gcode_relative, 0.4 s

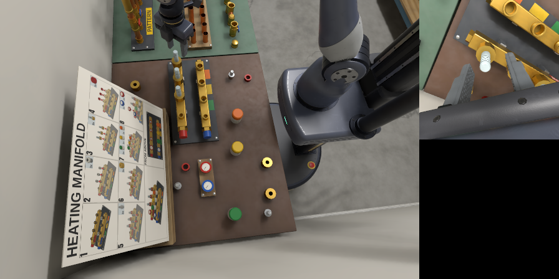R 534 -166 173, 0 0 -100, -74 67 0, 47. Base. Camera 507 369 801, -6 -31 -95, -99 12 3

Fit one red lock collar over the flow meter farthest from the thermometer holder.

G91 G1 X-91.7 Y10.6 Z12.7 A0.2 B-0.1 C29.9 S46.9
